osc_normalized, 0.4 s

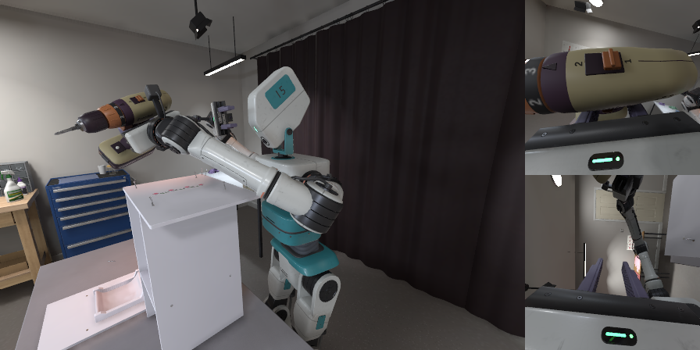R 299 46 737, 0 100 0, -10 0 -100, 45. L 589 81 712, 38 -92 9, -86 -32 40, 47. Base. Camera 537 785 703, -42 -88 -22, -90 43 -3

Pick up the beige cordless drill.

[0.012, -0.033, -0.035, 0.001, 0.005, 0.000, -0.41, -0.730, 0.076, 0.086, -0.147, 0.608, -0.252, 0.42, 0.000, 0.000, 0.000]
